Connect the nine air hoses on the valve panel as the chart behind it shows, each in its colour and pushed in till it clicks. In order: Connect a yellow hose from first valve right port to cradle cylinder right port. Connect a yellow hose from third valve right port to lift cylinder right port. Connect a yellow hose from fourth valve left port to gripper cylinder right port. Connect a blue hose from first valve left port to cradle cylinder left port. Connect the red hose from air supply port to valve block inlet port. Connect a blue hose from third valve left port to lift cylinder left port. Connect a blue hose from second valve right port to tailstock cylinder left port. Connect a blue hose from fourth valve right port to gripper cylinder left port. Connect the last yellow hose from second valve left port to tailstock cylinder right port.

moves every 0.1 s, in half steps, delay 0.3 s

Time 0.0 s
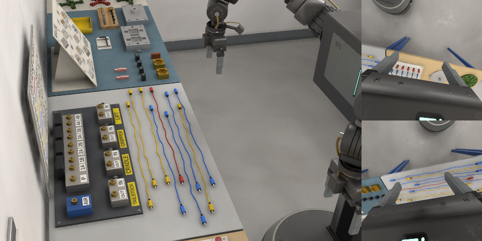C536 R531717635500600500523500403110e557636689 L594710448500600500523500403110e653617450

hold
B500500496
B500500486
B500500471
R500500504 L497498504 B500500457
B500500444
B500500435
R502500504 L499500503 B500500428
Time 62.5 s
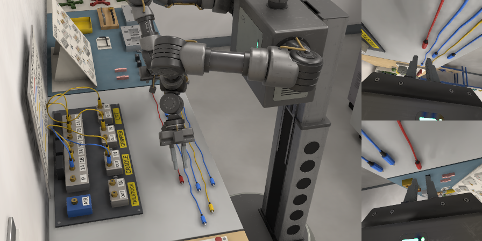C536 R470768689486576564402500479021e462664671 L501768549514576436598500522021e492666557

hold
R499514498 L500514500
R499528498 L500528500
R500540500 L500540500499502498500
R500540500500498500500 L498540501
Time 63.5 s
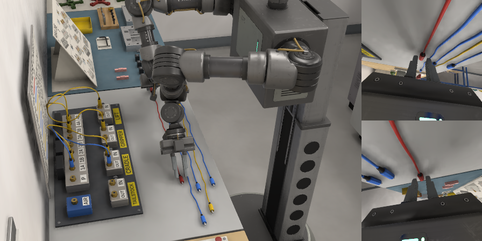C536 R470777689486575564402500478021e462674671 L501777549514575435598500521021e492675560

L500502500
hold
R500500500500500500479 L500500500502500499479
hold
hold
hold
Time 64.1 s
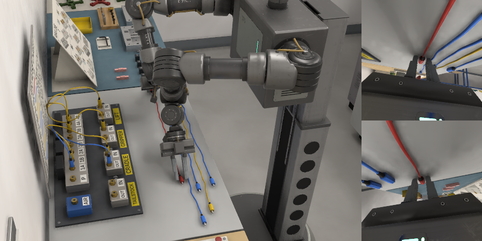C536 R470779689486576564402500478021e462676671 L502779549514575436598500521021e492677560

hold
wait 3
R500474491 L499482503
R497448481498502501500 L494460505501500502500
R491420460494504501500 L487434505504498504500
R486408442488506504500e506396486 L480420501509494509500
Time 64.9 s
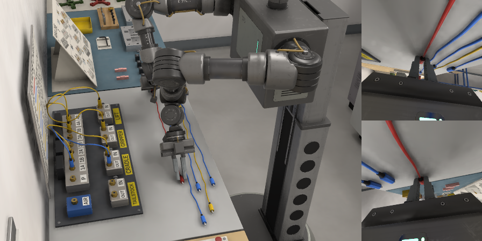C536 R470779689486576564402500478012e462676671 L502779549514576436598499521013e492676559

R479402423480510505500e512378489 L471414497517492512500
R474406412472514507500e518382504 L462416492523488515500
R468416406468516507500e520398526 L455420487528486520500
R465424404466516508500e521416528 L452422484529486521500
R461430401464516509500e522432525 L448426481530486520500
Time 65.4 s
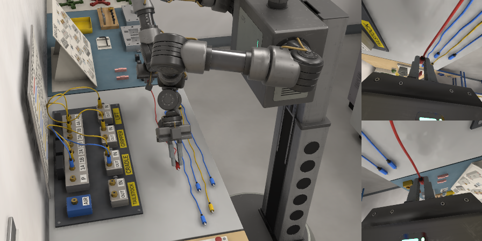C536 R466757674486582555401494484012e464651669 L496760549511583445597504526013e492656549

R460432395462518510500e520442521 L442426478530486520500
R458436391462518510500e516456519 L437432473531486522500
R457440387464518509500e510474511 L436434472531486522500
R455446388464516509500 L435440468530486520500
R454450387464516509500 L430442468530486520500
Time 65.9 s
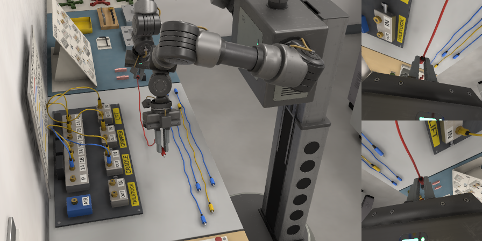C536 R457739650486594531401484502012e469635675 L483742545501595468591513539013e500637524

R453454385462516510500 L427446467531486522500e552482416
R451456381462518510500 L425450466531484522500
R450460379462518510500 L423454463531484522500
R450466379462518510500 L420460462531486522500
R450472379462516510500 L419464460530486523500
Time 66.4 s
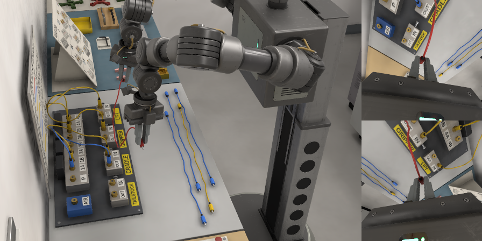C536 R446727623481598504404480521012e470632673 L466728537486599492583516554013e512631502

R449476378463516512500 L417470459530486523500
R449480376463518512500e495524455 L416478457531486522500
R449486376462518510500e494530449 L415486456532486524500
R449494376462518510500 L414496454532484524500
R447500377463516512500 L415508456530484523500
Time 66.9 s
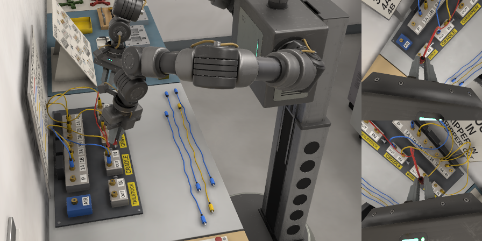C536 R434720594472594479410482540012e469636664 L446720528469594514573514567013e519637488

R448512379463516512500 L419524460530486523500
R447522381463516512500 L423540463530486523500
R450540384462518510500 L434556466531486522500
R453554389465518511500 L443570471529486521500
R460574404469514509500 L460580478525488519500
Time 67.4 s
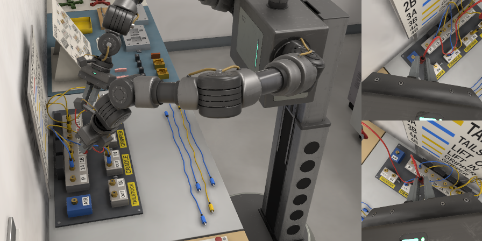C536 R421721565460581458418490557012e468648651 L427723517450581532562508578013e521652480

R467586421473512509500 L470584486519490515500
R477596445481508507500 L481582494513494509500
R485596465 L488576499
R492586484496502502500 L495564503e488540515
R498568492 L499548503e490526512
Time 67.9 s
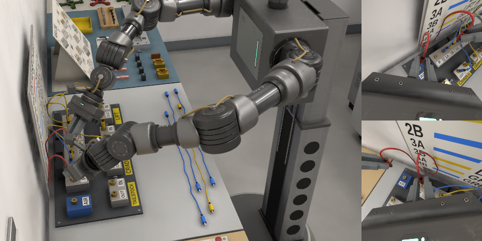C536 R412735544451568446425499567012e469667638 L417739512437567540555501584013e521669478

R501540497 L500526500
R503518501 L501512502
hold
hold
hold
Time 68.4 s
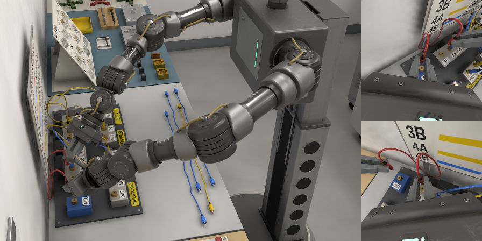C536 R410751540449566444426500568012e474683630 L416751512437566541554500584013e518679481

R508524498 L508522507
R513546495 L515542512
R515556495 L517554512
R509546495 L510544506
R504532498 L504532504
R503524501 L502522504
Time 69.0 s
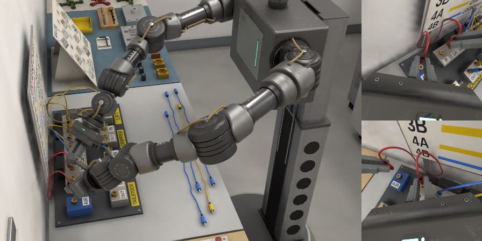C536 R412757540449566445426500567012e475687629 L417756513437566541554500584013e519683481

R501514502 L501514502
R501514502 L501514502
R501518502500500500500 L501516502500500500500
R501520502 L501518502
R501522502 L501520502
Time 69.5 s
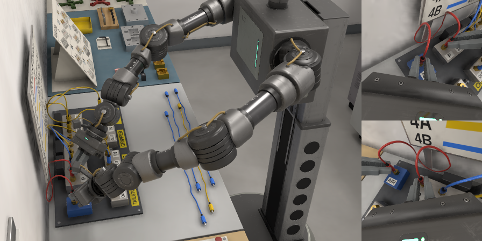C536 R413762539449565444426500568012e477691628 L418762514436565541554500584013e519687482

R501524502 L501524502
R501526502 L501526502
R501530502 L501530502
R501534502 L500532500
R501536502 L500534500
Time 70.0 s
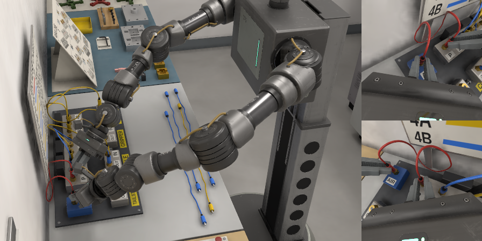C536 R413763539448564443426500568012e477693628 L418763514435564541554501584013e519688482

R501528502 L501528502
hold
hold
R501516502 L501514502
R501506502506500495510 L501504502499500494510
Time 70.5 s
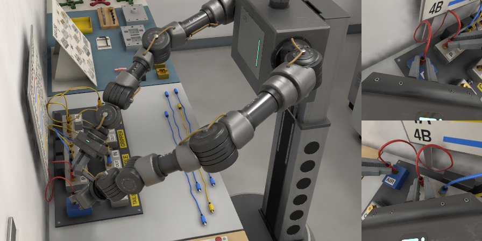C536 R413764539448563443426500568012e478694627 L418764514434563541554501584013e519689482

R501502502504500496509 L501502502499500494509
hold
hold
hold
hold
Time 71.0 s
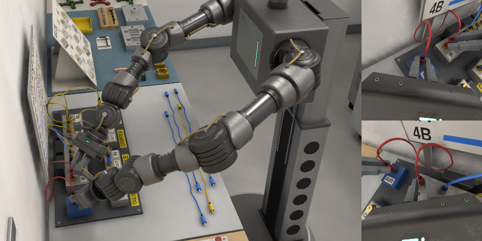C536 R413765539449565444426500568022e477693628 L418764514436565541554500584013e519688482

hold
R500500500
hold
hold
R504476504 L504478498
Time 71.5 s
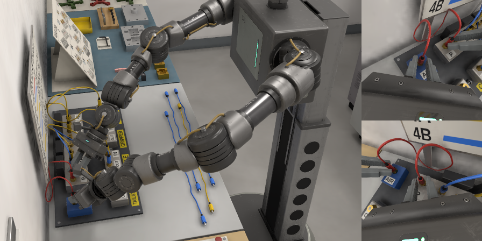C536 R413764539449565444426500568021e477693628 L418765514436565541554500584022e519688482

R507448510 L509456495
R515414521503498501500e459416548 L519426493
R527402536508496498500 L529410495496502497500
R536398549516492496500 L538404492489506492500
R543406559525488492500 L547410492482510487500
R548420568533484490500 L556422492475514481500e513398491
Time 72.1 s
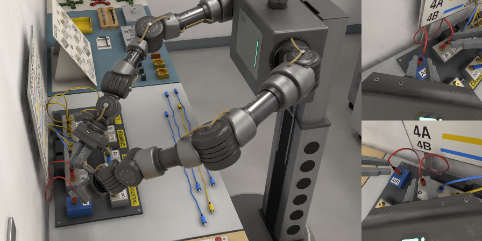C536 R415751543449566445426499567021e471680635 L421753513437566540554500584022e523679477

R551434575538482490500 L565430492471516479500
R557450581539482489500 L573442490469516478500
R561458586539482489500 L580450491468516476500
R563470589539484489500 L585462491468514476500
R564480591539482489500 L590472493468514476500
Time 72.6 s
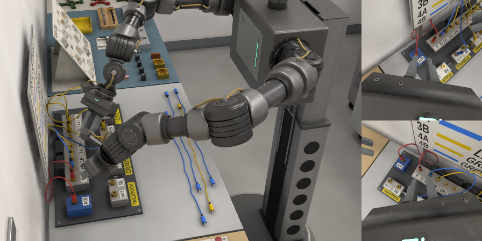C536 R427733559460581458418489556021e468656645 L435734510450581532563509577022e527657473

R562490592541482488500 L593484493468516476500
R563496594541482488500 L595494493468516476500
R565504593539482489500e512458505 L595502493468516476500
R562510592538482487500 L595510493470514475500e496478511
R562518592538482487500 L591516494468514476500e490486512
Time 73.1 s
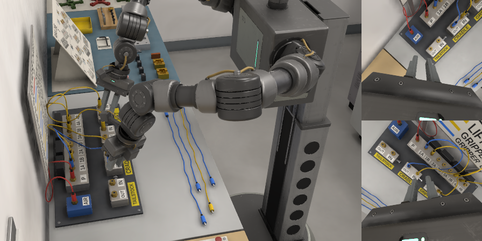C536 R442728580472594481410481538021e470642650 L456728509468594513574515566022e531642474

R562524592541484488500 L591524494468516476500e482490518
R563528589539482489500 L589532493468516476500e475486526
R559532587539482489500 L587536494468516476500
R558538585539482489500e515488468 L585540495468514476500
R558542583539484489500e516496456 L581542497468514476500
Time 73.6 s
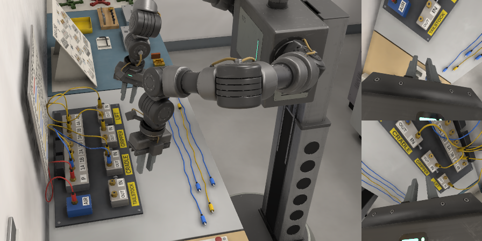C536 R457732601481598507404480518021e472636650 L478732507486599491584516552022e530638477

R557546581539484489500e511510456 L579548496470514475500e442506554
R556550579539482489500 L574552496470516477500e437514561
R553556579539482489500 L572558495469516478500
R552560577539482489500 L568562497469516478500
R551566570538482490500 L564566499469514478500e422568584
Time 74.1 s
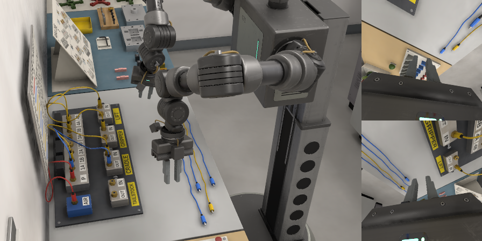C536 R471742621486593535401486498021e474638642 L497743505502594467592511537022e518639488

R548570568538482490500 L562568498469514478500e423578592
R545572562531486491500 L556570496475512481500e439586583
R539570554523490493500 L548566498482510487500
R531562545514494497500 L539560498489506492500
R522550531 L528546497494502496500
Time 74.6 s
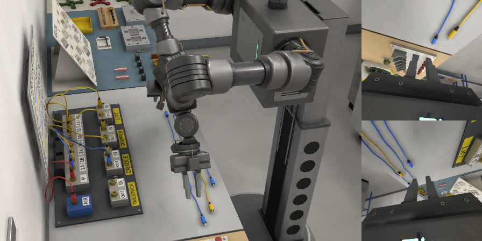C536 R482758638486579559402497481021e475655629 L512758505512582443597503524022e501655507

R513528516 L515526499
R507512505
hold
hold
R500500500
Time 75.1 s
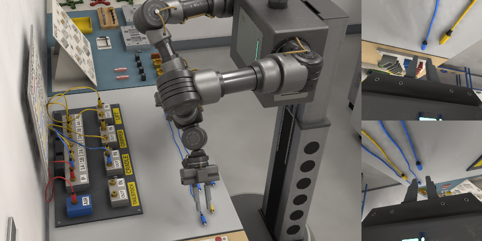C536 R487768644486576564402500479021e475666627 L518768504513578439598500522022e497667512

R500508500 L500508500
R498522501 L500522500
R501534502502498499500 L500536500499500498500
R501540502 L498542501
R500538500 L498538501
R500530500 L500530500
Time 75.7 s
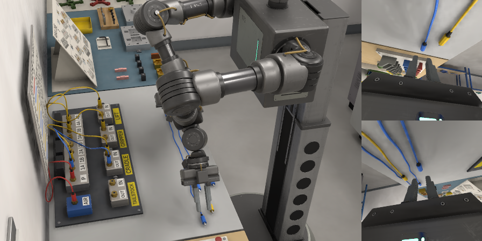C536 R487771644486576564402500479021e475670626 L518770504514578439598500522022e497670513

R500520500 L500520500
R500512500 L500512500
R500508500 L500508500
hold
hold
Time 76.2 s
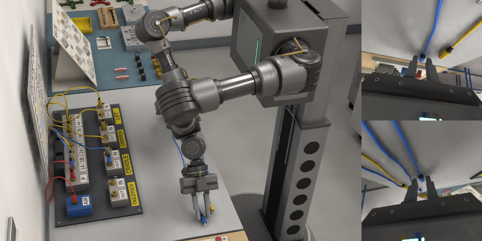C536 R487778644486575564402500478021e476675625 L518778504514578438598499522022e497676513

hold
R500500500500500500479 L501498502500500500479
hold
hold
L500500500
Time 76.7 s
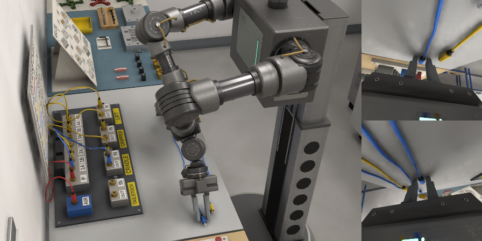C536 R487779644486575564402500478021e476676625 L518779504514578439598500522016e497677513

hold
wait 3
R501482497 L495474507
R499464494497502499500 L488448515501500502500
R495440489492504502500 L472418530507498505500
R489428488486506503500 L461404542512494510500e506392495
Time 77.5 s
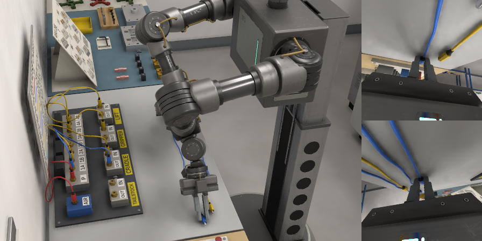C536 R487779644486575564402500478012e476676625 L518779504514578439598499522013e497676514

R484420486478510505500 L443400551520490512500e519378484
R479420486470514506500 L435408557524488517500
R471420488463516507500 L423414561530486520500
R467422488462516508500e484398602 L418420564531484522500
R462424488462518508500 L412424565531484522500
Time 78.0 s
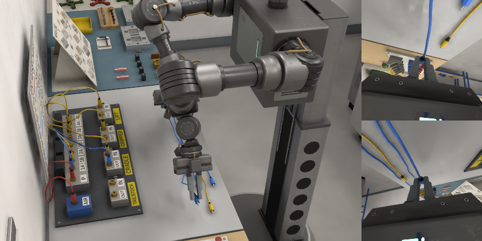C536 R485763641487582556402496483012e472657635 L509758513511584447597504526013e500652511

R457424486462518508500 L409428568531484522500
R452428489461518506500 L405434570534486523500
R448432490462516508500 L404440571534486523500
R443434489460518509500 L399442571532486524500e516476492
R442436487460518509500 L399448571532484524500e507484501
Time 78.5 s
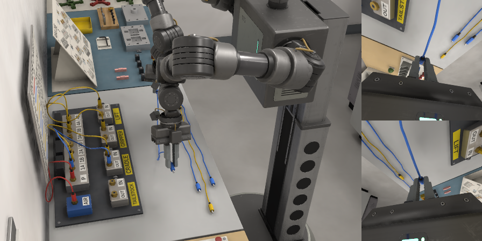C536 R476745638486594530401486500012e470635661 L489740529500596471591512540013e508636505

R438440489460518509500 L396452573532484524500
R434442489460516509500 L393456576532484524500
R428448490460516509500e520502606 L391462577532486524500
R423454490460518509500e520512597 L390468576533486526500
R421464490460518509500e516524588 L390474576535486525500
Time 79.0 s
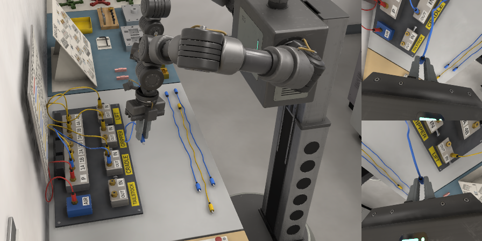C536 R462729636482598500404482520012e473629690 L465727546483599496582516555013e509633505

R419472490460518509500e511538580 L388480576534484523500
R414486490460516509500e507550571 L387488577532484524500
R412504490460516509500e502562562 L385498578532484524500
R418526492460516509500 L387508577533484526500
R429546493460518509500 L390520576532484524500
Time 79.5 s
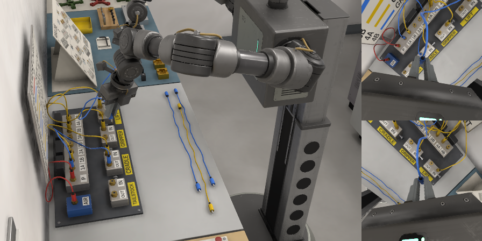C536 R446720633473593474408484537012e477632707 L441720563466593517573514567013e505638508

R443564493460518509500 L393538572532484524500
R457574495462516508500 L402554567530486525500
R471580497468514507500 L415574558527486522500
R481584498474512506500 L430590551525488519500
R489578496483506506500 L449600537517492512500
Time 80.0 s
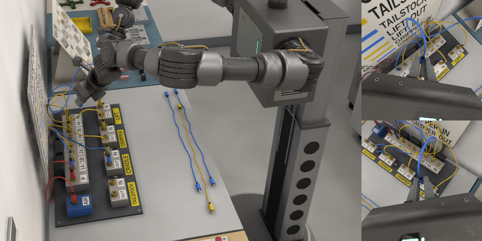C536 R426729631461577449417494555012e476655721 L412723583446576536560506580013e496658520

R496572497 L469602522509496509500
R500558496496500502500e494536487 L486588512
R502546499 L496572504
R503524496 L501540502
R502510499 L503520501
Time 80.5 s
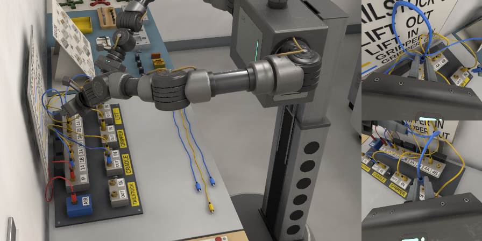C536 R422747631454566441420499561012e476672724 L398744592435563542554500584013e493681530

hold
hold
hold
hold
R508524498 L507524505
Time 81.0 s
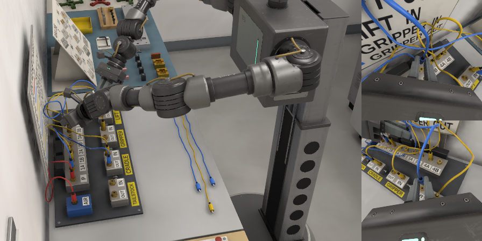C536 R422751631454566440420500561012e476674723 L398751593435563542554501584013e493684532

R516544496 L514544511
R516556496 L517556512
R510546497 L511546508
R505532497 L505532502
R502520499 L503522501
R500514500 L502514499
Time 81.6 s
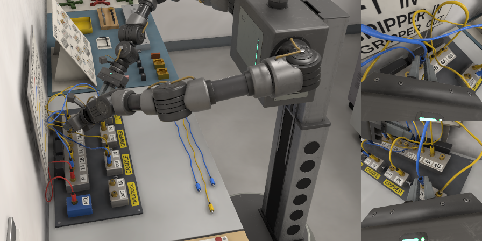C536 R424759631454566440420500561012e476680722 L400759594435563542554500584013e494690534

R501514502 L503516501
R501516502 L502518499501500497500
R501518502 L502520499
R501522502 L502524499
R501524502503500496500 L503524501
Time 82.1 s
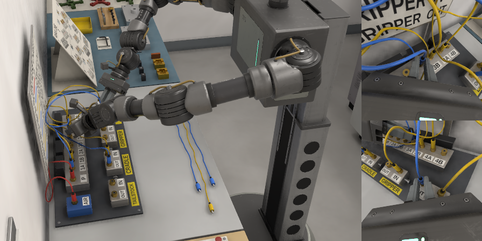C536 R424762630454565440420499561012e476682721 L400762594434562542554501584013e494693535

R501526502 L503528501
R501530502 L503532501
R501532502 L501534502
R501532502 L501532502
L503530501
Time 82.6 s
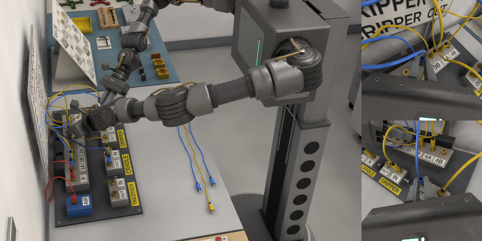C536 R425763630453564439421499561012e476684721 L401763594433561542554501584013e495695535

R501528502
hold
hold
R501516502 L503516501
R501504502504500496510 L503506501496502493510
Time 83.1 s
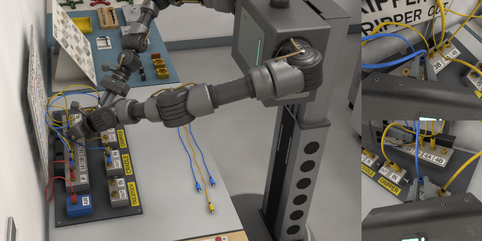C536 R424764630452564439421499561012e476684721 L400764594433561542554501584013e495695536

R501502502504500496509 L503502501497502495509
hold
L500494500499500498500
L502496499
hold
hold
